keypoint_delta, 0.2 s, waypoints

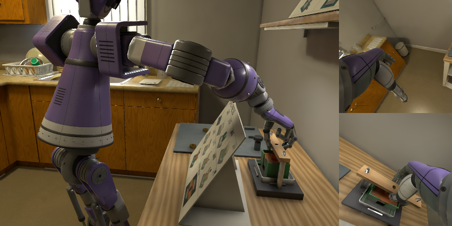R 366 357 834, 2 100 3, 99 -1 -15, 32, tips 15 24 124, 24 70 126, 6 71 125, -10 42 56. L -183 234 1522, 0 100 0, -62 0 -79, 96, tips 15 12 123, 21 -106 124, 4 -106 125, -13 -107 122. Base. Camera 1356, 0 29 96, 100 -2 0

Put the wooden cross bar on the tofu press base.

R500500500490500502510500498t500493500i500506500m500506500r500499503 L500500500 B500500500
